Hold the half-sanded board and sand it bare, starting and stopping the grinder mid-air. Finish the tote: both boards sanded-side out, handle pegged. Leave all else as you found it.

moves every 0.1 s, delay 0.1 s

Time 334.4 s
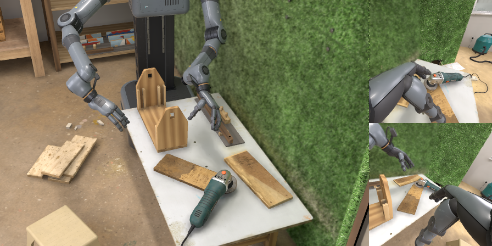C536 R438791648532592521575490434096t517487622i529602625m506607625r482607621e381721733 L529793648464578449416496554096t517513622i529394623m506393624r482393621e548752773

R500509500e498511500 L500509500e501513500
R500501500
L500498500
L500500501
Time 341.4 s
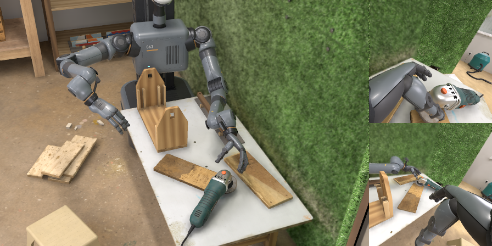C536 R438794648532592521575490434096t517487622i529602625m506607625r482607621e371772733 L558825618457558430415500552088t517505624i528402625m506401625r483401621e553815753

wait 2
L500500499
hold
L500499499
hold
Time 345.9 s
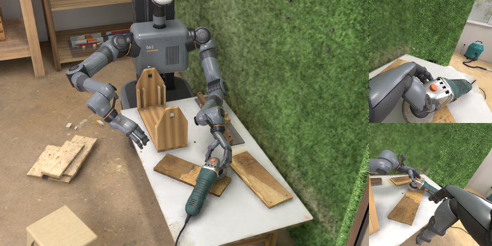C536 R462808637533593518578485439090t517492623i528597626m506601625r483601621e385781721 L541828626456568441421501561051t516487624i527419624m506421624r485422621e553818756

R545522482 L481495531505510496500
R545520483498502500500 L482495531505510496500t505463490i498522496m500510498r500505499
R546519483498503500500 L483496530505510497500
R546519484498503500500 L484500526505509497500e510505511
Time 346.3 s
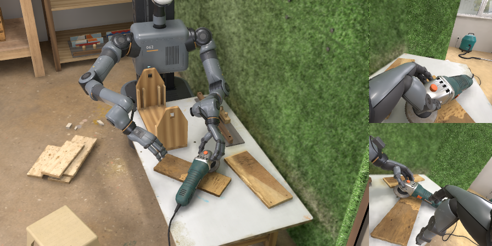C536 R481818630533593516577484438090t517492623i528597626m506601625r483601621e401785714 L534828639455575451428502569051t518487624i527418624m506421624r485425620e556824763

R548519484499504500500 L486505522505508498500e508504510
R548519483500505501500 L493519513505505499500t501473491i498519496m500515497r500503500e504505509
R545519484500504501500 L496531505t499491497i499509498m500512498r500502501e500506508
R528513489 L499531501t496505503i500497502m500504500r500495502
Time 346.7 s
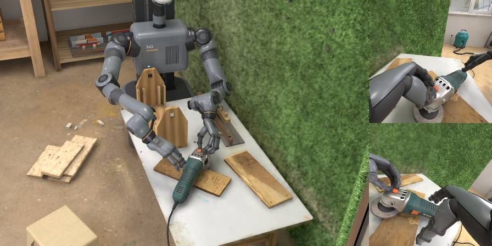C536 R501825623533593514574484435090t517492623i528597626m506601625r483601621e421786709 L529827647454577456434503575012t522459617i525437622m506424624r485429620e559826767

L500531500t495528508i502478505m500488502r498482502
R501505497500501500500 Lt495540507i503468503m500484501r498475501
R499503497 L500531499t494550505i503466502m500478500r498480499
Lt488550500i502479498r499488499
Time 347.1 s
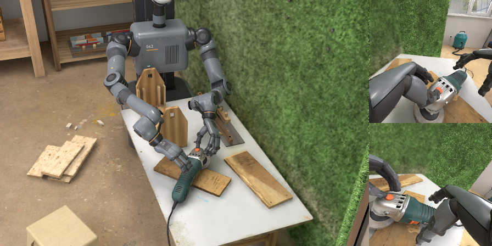C536 R506827622533593513573483434090t517492623i528597626m506601625r483601621e431784709 L529827647452576455434503575042t530471622i527414626m506412626r483409622e559826768

R500503498 Lt487543494i501492499
L501506499t491514496
L501495501500500499500t498496501
R501500500 L503478502t499489503
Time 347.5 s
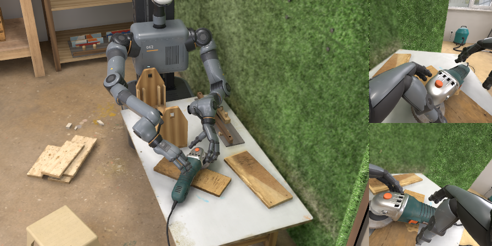C536 R505828621533593513573484434090t517492623i528597626m506601625r483601621e430784709 L528834647453578459434500576096t516517620i528401625m506401625r483401621e558827768

L505460503t501490503
L504468502
L501489501
hold
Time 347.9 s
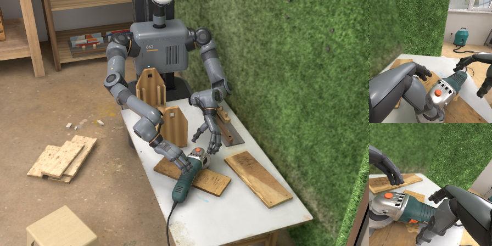C536 R506828621533593513573484434090t517492623i528597626m506601625r483601621e431784709 L530823648453578459434500575089t517506623i528401625m506401625r483401621e560824766

R499500500 L499500500
hold
hold
hold
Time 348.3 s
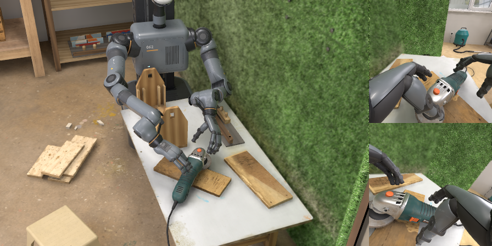C536 R506828621533593513573484434090t517492623i528597626m506601625r483601621e431784709 L530823648453578459434500575088t517506624i528401625m506401625r483401621e560824765

R500500499
hold
hold
hold
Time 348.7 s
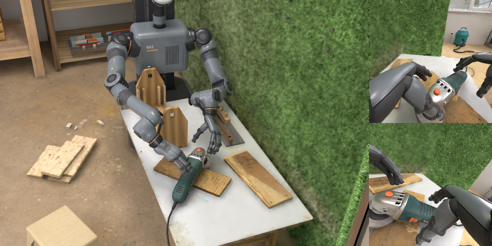C536 R506828621533593513573484434090t517492623i528597626m506601625r483601621e431784709 L530823648453578459434500575088t517506624i528401625m506401625r483401621e560824765

hold
R506503501495497503500 L500489492
R511507501489493507500 L499479485
R514510502487491508500 L499474483
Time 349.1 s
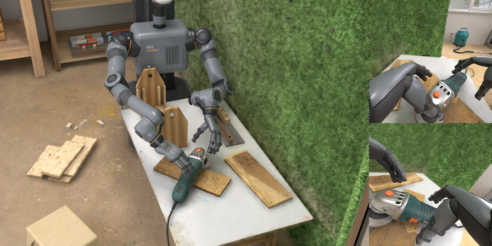C536 R507829621530595510576483437090t517492623i528597626m506601625r483601621e431784709 L530820645453578459434500575088t517506624i528401625m506401625r483401621e559823764

R514511502487491508500 L499477484
R515512502487492508500 L499485490
R514515501488492508500
R512520500491494506500
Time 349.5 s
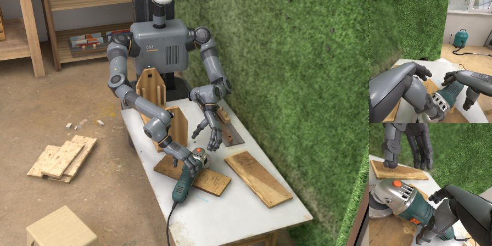C536 R513834621518598494585481451090t517492623i528597626m506601625r483601621e435786709 L529812640453579459434500575088t517506624i528401625m506401625r483401621e558817757

R508522498495496503500 L500500500
R503522498499500500500
R499518499503503498500
R494512501506505498500
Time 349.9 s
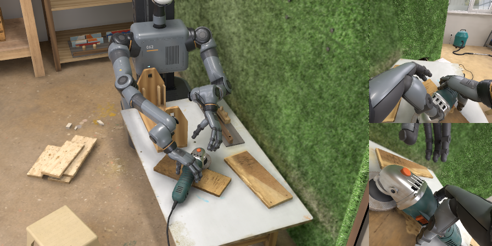C536 R515843621515598489587482455090t517492623i528597626m506601625r483601621e442787711 L530812640453578459434500575088t517506624i528401625m506401625r483401621e558817757

R492506502508506497500i500504498
R489504502508506497500i501505498
R489505502509506496500i500504497
R489505502509507496500i500504497
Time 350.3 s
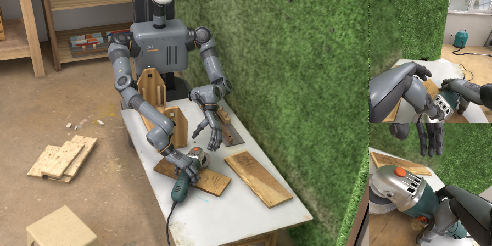C536 R513845622519598498583483446092t517492623i529601625m506601625r483601621e442788711 L530812640453578459434500575088t517506624i528401625m506401625r483401621e558817757

R489505502509507496500
R489503502508507496500i500500499e483502499
R489503502508508495500i500499501r501494502e482504498
R489504502508509495500i500498502r501492502 L499500499
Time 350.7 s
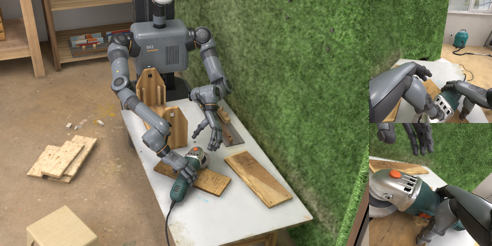C536 R510846623526596508576485437093t517492623i529603623m506601625r482607619e438789711 L530812640453578459434500575088t517506624i528401625m506401625r483401621e558817757

R489504503508509495500i500498502r501491502
R489505504508509496500r501489502
R488507504508510496500i500498501r501489503
R489507505508511496500r501488503
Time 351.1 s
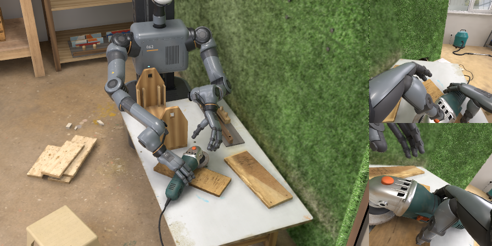C536 R508845625534593513568485428092t517493623i529602625m506601625r482605619e430792711 L529812640453578459434500575088t517506624i528401625m506401625r483401621e558817757

R490507504507510496500i500498500r501489503 L500500500
R496507499505507497500i500499500r501489503
R501507492 L501501500
R505502494i500501500
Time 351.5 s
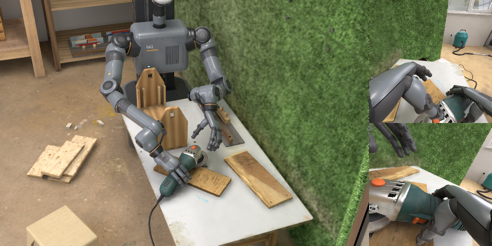C536 R506847625540591515560487421091t517493623i528600625m506601625r483597622e424795712 L529812640453578459434500575088t517506624i528401625m506401625r483401621e558817756

Rr500498500
R501499499r499505499 L501499501
Rr499507498
Rr499507498 L501500500
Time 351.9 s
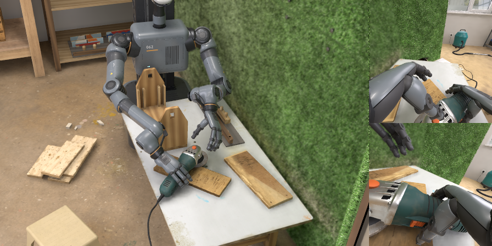C536 R507847624540590516559488420092t517492623i529601625m506601625r483596622e428794712 L529812640453578459434500575088t517506624i528401625m506401625r483401621e558817756

hold
Rr500502500
R500500501
L499500500
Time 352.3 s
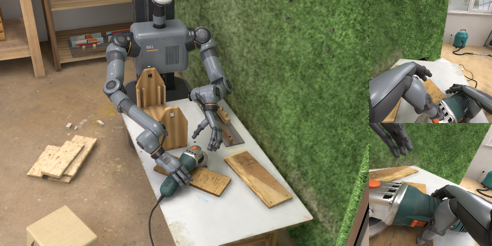C536 R507847624540590516559488420092t517492623i529601625m506601625r483601621e429794711 L530812640453578459434500575088t517506624i528401625m506401625r483401621e558817757

R499500500
L499500500
hold
hold
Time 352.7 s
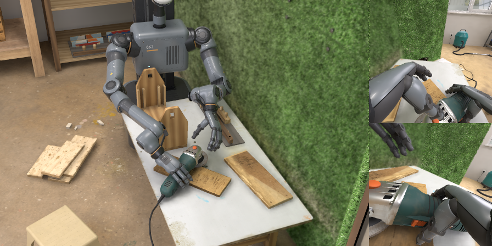C536 R507847624540590516559488420092t517492623i529601625m506601625r483601621e428794711 L530812640453578459434500575088t517506624i528401625m506401625r483401621e558817757

hold
hold
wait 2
R493502501501497500500
R487504502502493500500
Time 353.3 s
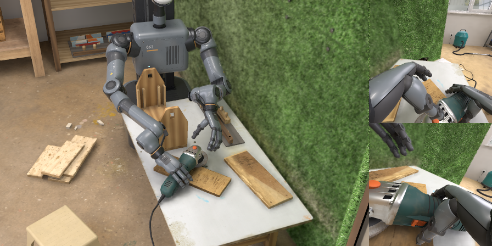C536 R507847624540590516559488420092t517492623i529601625m506601625r483601621e428794711 L530812640453578459434500575088t517506624i528401625m506401625r483401621e558817757

R485504503503492500500
R486504505502494500500r500499500
R486504506502496500500
R486503507501497500500r500497500
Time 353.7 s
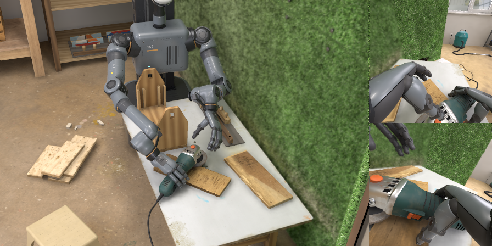C536 R502847625538590521567489426092t517492623i529601625m506601625r482603621e429793711 L530812640453578459434500575088t517506624i528401625m506401625r483401621e558817757

R486503508501497500500
R487503507501497500500r500498501
R495503504501497500500t499500500
R504502502501497500500i500498500r500501500
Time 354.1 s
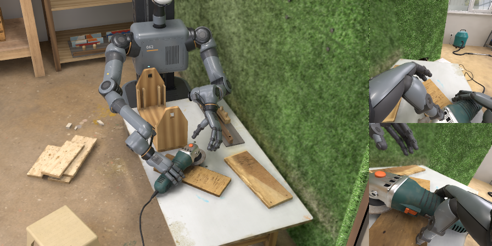C536 R497847628537590524570490430092t518493624i529602625m506601625r483600621e423795712 L530812640453578459434500575088t517506624i528401625m506401625r483401621e558817757

R508501500500497500500
R509501500500497500500
R506500500
R503500500i500501500
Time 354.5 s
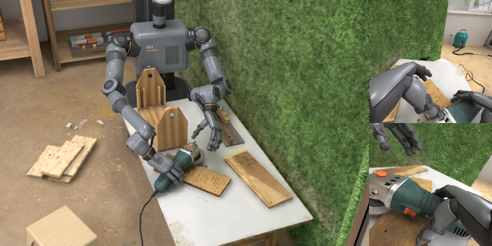C536 R499848629536590526573490433093t517491623i528600625m506601625r483601621e428793711 L529812640453578459434500575088t517506624i528401625m506401625r483401621e558817757

hold
hold
Rt500502501
hold
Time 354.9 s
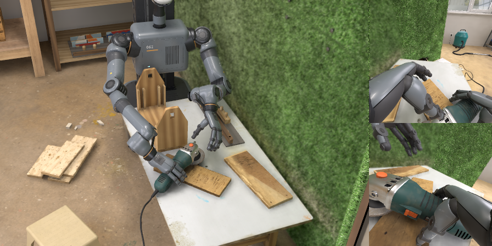C536 R500848629536590526574491433093t517491623i529601625m506601625r483601621e429793711 L529812640453578459434500575088t517506624i528401625m506401625r483401621e558817757

hold
R501500500
hold
hold
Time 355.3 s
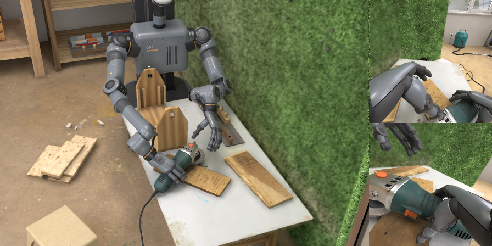C536 R500848629536590526574490433092t517493624i529601625m506601625r483601621e429793711 L529812640453578459434500575088t517506624i528401625m506401625r483401621e558817757

hold
hold
hold
R506503504499496499500 L500485500
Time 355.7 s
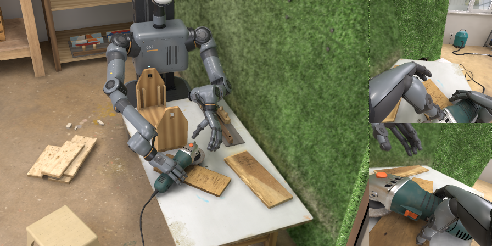C536 R500848629536590526574490433091t517493624i529601625m506601625r483601621e429793711 L530812640453578459434500575088t517506624i528401625m506401625r483401621e558817757

R510506506498493499500t500501500i500497500m500497500r500497500 L500473500e504488491
R508506505499494499500t500504500i499494500m500495500r500495500 L500478500
Rr501494500
R501506501t501501501i500495500m500495500r501494500
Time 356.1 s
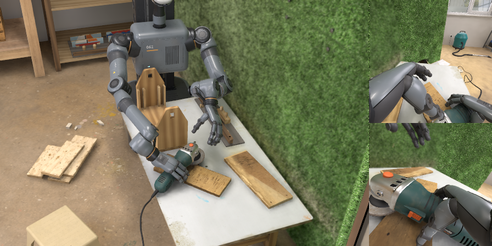C536 R502848630534590528578489439090t516490622i528596625m506598625r483598621e434791711 L529804640453578459434500575088t517506624i528401625m506401625r483401621e559813754

R501505501i499495500m500495500r501494500
Rt500500501i499495500m500495500r501494500
Ri500495500m500495500r501494500
Ri500495500m500495500r500495500
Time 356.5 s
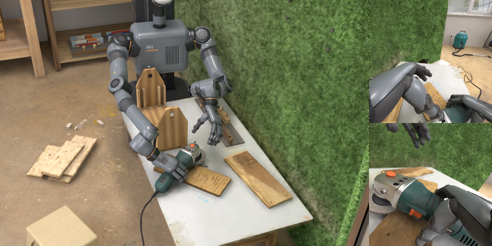C536 R503848630534590528579489439086t517489622i528590625m506592625r484590621e435791711 L529804640453578459434500575088t517506624i528401625m506401625r483401621e559813754

Rt499500500i499495500m500495500r500495500
Rt500499500i499495500m500495500r500495500
Ri500495500m500495500r500495500
Ri500495500m500495500r500495500
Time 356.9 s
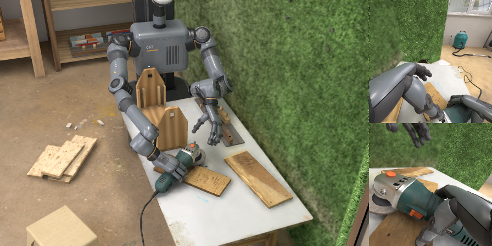C536 R503848630534590528579490439081t518488622i527584625m506586625r484584621e435790711 L530804640453578459434500575088t517506624i528401625m506401625r483401621e559813754

Rt499500500i500495500m500495500r500495500
Ri500495500m500495500r500495500
Ri500495500m500495500r500495500
Ri500495500m500495500r500495500
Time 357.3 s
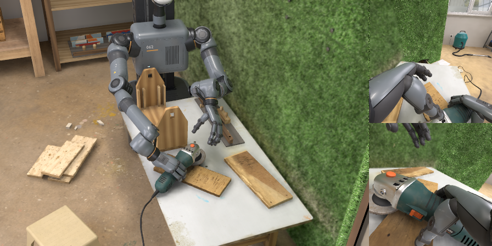C536 R503848630534590528579489439076t518487622i526579625m506580625r485578621e435791711 L530804640453578459434500575088t517506624i528401625m506401625r483401621e559813754

Ri500501500m500495500r500495500
Ri500502500m500495500r500495500
Ri500502500m500495500r500495500
Rm500495500r500495500
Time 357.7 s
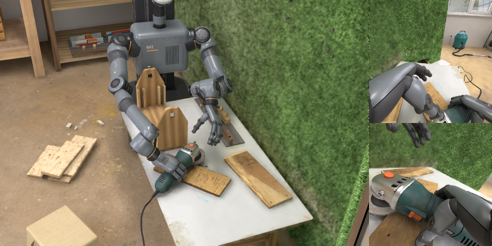C536 R503848630534590528579489439072t518487622i526578625m506574625r485572621e435791711 L530804640453578459434500575088t517506624i528401625m506401625r483401621e559813754

Rm500495500r500495500
Rm500495500r500495500
Rm500495500r500501500
Rm500494500
hold
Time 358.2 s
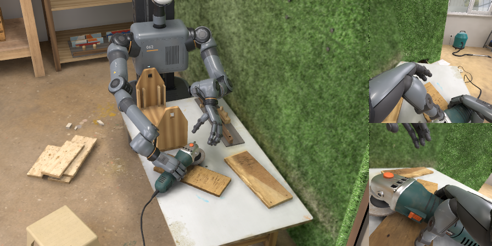C536 R503848630534590528579489439071t518486622i526578625m506570625r486568621e435791711 L530804640453578459434500575088t517506624i528401625m506401625r483401621e559813754

Rm500494499
Rm500498499
Rt499516504i499492499m500495498r500498500
Rt500531505i499485497m500491496r500496499
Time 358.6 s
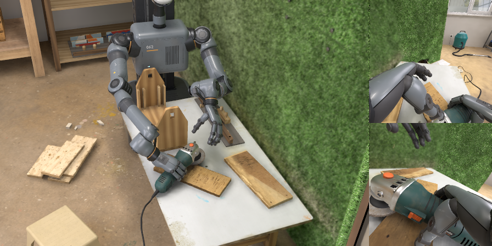C536 R503848630535590527578488439071t518486621i526578625m506568625r485570621e435791711 L530804640453578459434500575088t517506624i528401625m506401625r483401621e559813754

Rt500543504i498480495m500488495r500495499
Rt500541503i499485496m500489496r500495499
Rt499539501i499485496m500487496
Ri499484496m500486496r500496499
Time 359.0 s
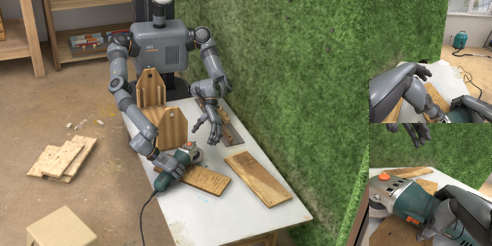C536 R502848631533590529579491439051t520498625i525568623m506564624r486566620e435790711 L529804640453578459434500575088t517506624i528401625m506401625r483401621e559813754

R502507500i499482495m500485495 L501501499
Rt497533499m500485494r500495499
R502507500i498481494 L501501500
hold
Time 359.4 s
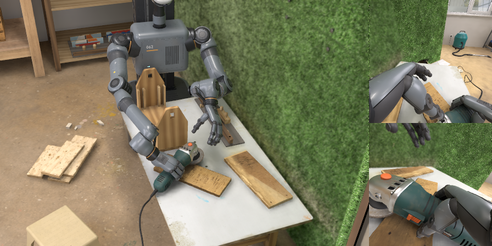C536 R502847630533590529578491439047t520502626i525568624m506563625r486565620e435790711 L529804640453578459434500575088t517506624i528401625m506401625r483401621e559813754

hold
L500501499
R501507500t496533500r500495499 L499501499
hold
hold
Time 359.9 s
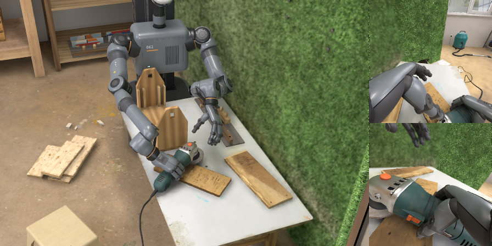C536 R502847630533590529579491439047t520501625i525567624m506562625r486564621e435790711 L530804640453578459434500575088t517506624i528401625m506401625r483401621e559813754

hold
Rt495532499r500494498
hold
hold
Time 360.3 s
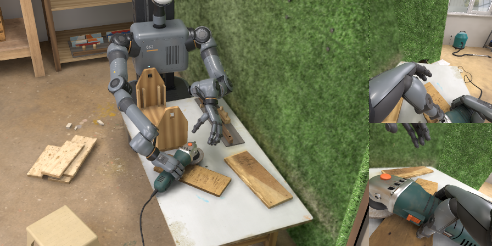C536 R502847630533590529579491439047t520501626i525568624m506563625r486565621e435790711 L530804640453578459434500575088t517506624i528401625m506401625r483401621e559813754

hold
hold
R502504500 L497500500499501501500
R502489499 L483494502495502504500
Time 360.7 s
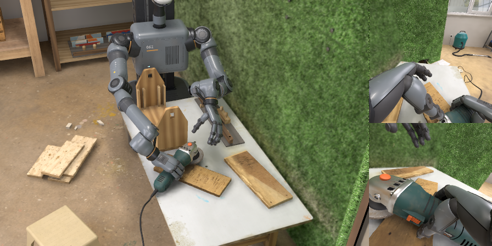C536 R502847631533590529579491439047t520501625i525567624m506562625r486564621e435790711 L530804640453578459434500575088t517506624i528401625m506401625r483401621e559813754

R501471499498501498500 L469487506491504507500
R500455497498503498500e471492498 L460482509488506509500
R497446496498506499500e471485496 L459479511488506510500
R495443493499509499500t503528500r500496499 L459482511488506511500
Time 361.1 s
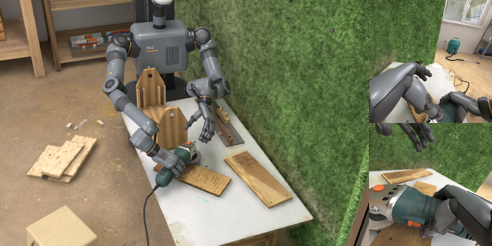C536 R503840630534590527577490438043t513505625i525568624m506561625r486564620e427790710 L518799642444569453438504579088t517505624i528401625m506401625r483401621e556818756

R491448490500512500500 L459482513488506510500e494510508
R492453489500514500500t504529500 L460483516489507510500e501508508
R492459490500515501500 L461484520490507511500e496510509
R492460490499515501500t505529500 L461485522490508511500e497510510
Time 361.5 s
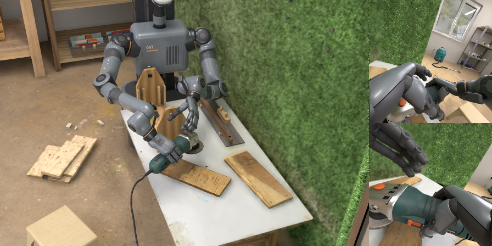C536 R500821626537591520566489426044t514505625i525568624m506562625r486564620e417784709 L500792647431551449445508583088t517505624i528401625m506401625r483401621e552822759

R491459489499516500500 L461485525490508511500e499508510
R492460490500515500500 L463486526491508510500e497509510
R492461490500515501500 L465488525492508510500e500506507
R492461490500515501500t505529500 L478491516495506506500e503502503
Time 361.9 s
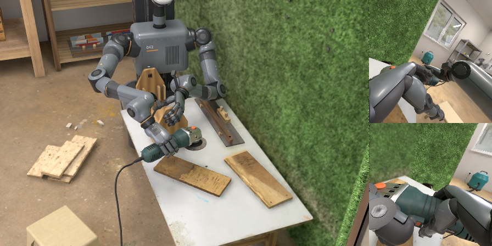C536 R497806621538592510548489413044t516505626i525568624m506562625r486564620e413778709 L483785657419533452453512588088t517505624i528401625m506401625r483401621e551826763

R491460489499515500500 Le502500501
R491460490499515500500
R492463491500514501500 L500499501
R495474495500509500500
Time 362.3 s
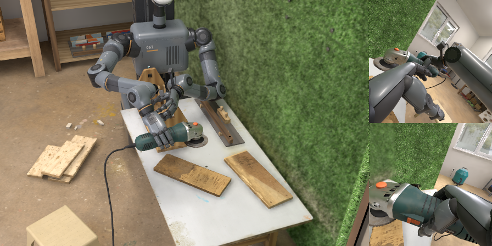C536 R493792615538593500529488405044t518505626i526569625m506562625r486564620e413771708 L477783661415526455457513589088t517506624i528401625m506401625r483401621e551827764

hold
Ri498479493r500498500
hold
hold
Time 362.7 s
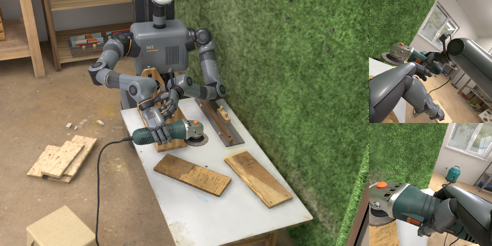C536 R492788613537593497521489403044t519505626i526569625m506562625r486564620e414769708 L477784661415527455457513589088t517506624i528401625m506401625r483401621e551827764

hold
R499492502501501499500 L500498502
R499491503 L500497503
hold
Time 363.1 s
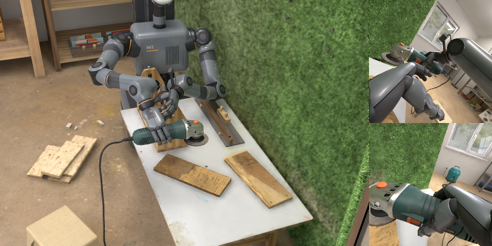C536 R492788614537593497521489403044t518505626i526569625m506562625r486564621e414769708 L477783661415527455457513589088t517506624i528401625m506401625r483401621e551827764

R499492502
hold
hold
hold
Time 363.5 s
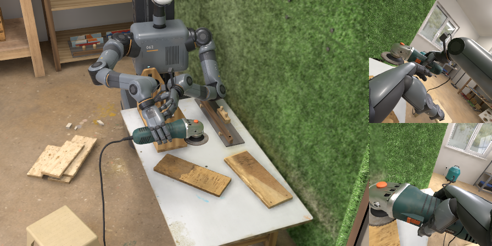C536 R492787614537593497521489403044t518505626i526569625m506562625r486564621e414768708 L477783661415527455457513589088t517506624i528401625m506401625r483401621e551827764

hold
Lt502499500i500499500
Lt527483502i501490497m500493500r500498499
Lt553456491i502477490m500479498r499488497
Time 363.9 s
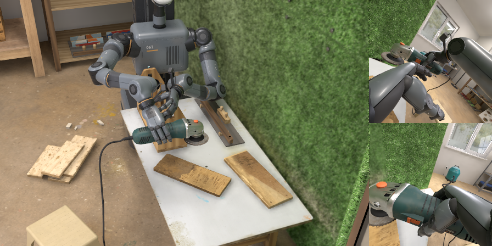C536 R492787614537593497521489403044t518505626i526569625m506562625r486564621e414768708 L477783661415527455457513589088t517505624i528401625m506401625r483401621e551827764

Lt556429473i504467481m500462489r498478493
Lt528416455i503470479m500456479r496461480
Lt491429457m500472484r497467480
Lm500486489
